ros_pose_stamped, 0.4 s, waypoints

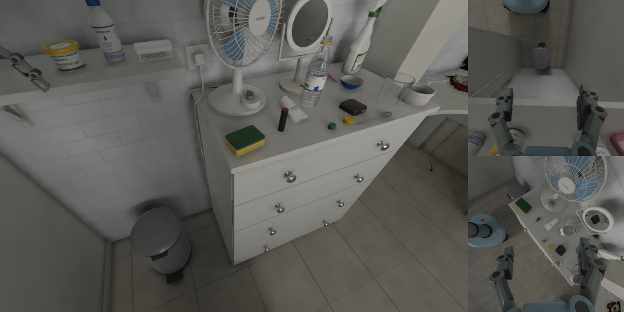R 426 -414 1379, 43 18 -89, 79 -55 27, 104. L 614 241 1145, 0 0 -100, 0 100 0, 104. Head -21 46. Camera 145 -29 1334, 65 -25 -72, -37 -93 0
right_pose: {position: {x: 0.4264, y: -0.4136, z: 1.3793}, orientation: {x: 0.849, y: 0.472, z: 0.235, w: 0.027}}
right_gripper: {position: 0.1040}
left_pose: {position: {x: 0.6143, y: 0.2411, z: 1.1450}, orientation: {x: 0.000, y: -1.000, z: 0.000, w: 0.000}}
left_gripper: {position: 0.1040}
head: {pan: -0.375, tilt: 0.805}

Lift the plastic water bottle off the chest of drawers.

right_pose: {position: {x: 0.5063, y: -0.4781, z: 1.3506}, orientation: {x: 0.830, y: 0.395, z: 0.391, w: -0.044}}
left_pose: {position: {x: 0.6137, y: 0.2412, z: 1.1456}, orientation: {x: 0.000, y: -1.000, z: 0.000, w: 0.000}}
